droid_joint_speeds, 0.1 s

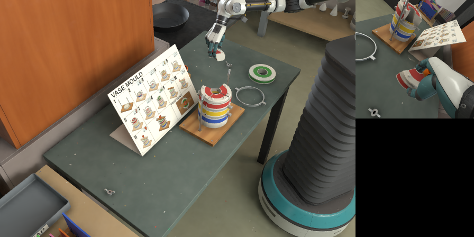R joints 9 54 84 77 -67 -43, 446 -488 138, -1 -1 -100, 83 56 -1, 40, tips 15 19 124, 23 74 125, 6 75 125, -10 43 56, -22 41 51. Torso joints 444. Base. Camera 1175 745 1148, -27 -64 -72, -92 39 0

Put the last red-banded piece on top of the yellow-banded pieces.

[0.66, -0.59, 0.09, -0.44, -0.84, -0.20, 0.74, 0.000, 0.000, 0.000, 0.000, 0.000, 0.000, 0.000, 0.000, 0.000, 0.000, 0.000, 0.000, 0.000, 0.000, 0.000, 0.000, 0.000, 0.000, 0.00]
